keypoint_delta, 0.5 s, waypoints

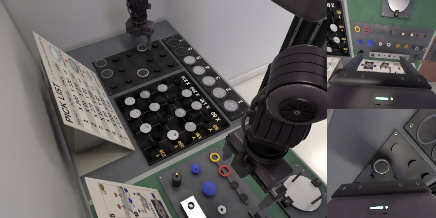R -112 710 924, 0 100 0, 96 0 -30, 60. L 160 505 212, 0 100 0, 47 0 -88, 110. Base. Camera 742, -2 79 62, 100 2 0

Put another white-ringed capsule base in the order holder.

R500501500519499493481499505 L501500500499500500499500500 B500500500
